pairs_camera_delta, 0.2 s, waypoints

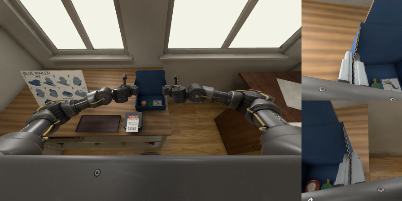R 114 -102 723, -18 -34 92, 98 -18 12, 2. L -118 -101 724, 19 -34 92, 97 19 -13, 2. Base. Head 0 56. Camera 1519, 0 -56 -83

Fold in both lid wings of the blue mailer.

R: position x=-13 y=+1 z=+0 rotation rx=+0.0 ry=+8.6 rz=+12.5 grip=-2 | L: position x=+13 y=+1 z=-1 rotation rx=+0.0 ry=-8.5 rz=-12.6 grip=-2 | base forward=+0 left=+0 turn_left=+0.0
